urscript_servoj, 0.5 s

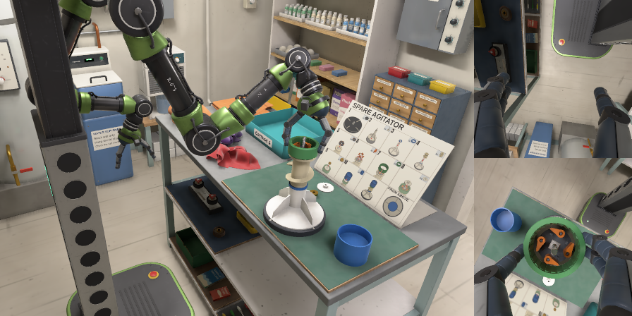R joints 12 18 112 -41 -105 -163, 484 -411 1134, -29 -19 -94, -55 83 0, 80, tips 0 -48 145, 12 49 146, -12 50 146. L joints 0 -39 116 0 -111 0, 152 220 844, 10 0 -99, -99 0 -10, 126, tips 0 75 145, 12 -74 147, -12 -74 147. Torso joints 760. Base. Camera -190 -1143 1645, 45 74 -50, 86 -50 3
servoj([0.2048, 0.3065, 1.9552, -0.7210, -1.8243, -2.8370]) # right
rq_move(93) # right
set_thumb([0.000, -0.048, 0.145]) # right
set_index([0.012, 0.049, 0.146]) # right
set_middle([-0.012, 0.050, 0.146]) # right
servoj([-0.0033, -0.6799, 2.0250, 0.0020, -1.9399, 0.0035]) # left
rq_move(0) # left
set_thumb([0.000, 0.075, 0.145]) # left
set_index([0.012, -0.074, 0.147]) # left
set_middle([-0.012, -0.074, 0.147]) # left
set_torso([0.760])
set_base([0.000, 0.000, 0.0000])

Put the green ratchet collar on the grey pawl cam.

servoj([0.2041, 0.2927, 1.9453, -0.7171, -1.8070, -2.8203]) # right
rq_move(91) # right
set_thumb([0.000, -0.050, 0.145]) # right
set_index([0.012, 0.051, 0.146]) # right
set_middle([-0.012, 0.051, 0.146]) # right
set_base([0.000, 0.000, 0.0002])
